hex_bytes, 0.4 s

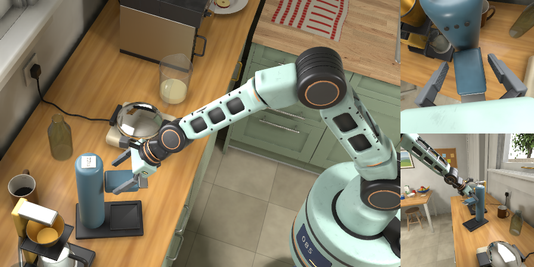R -71 1226 792, -64 77 -9, -13 0 99, 80. Camera 1469, 10 78 61, 99 -13 0

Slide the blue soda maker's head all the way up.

807806969800800800001
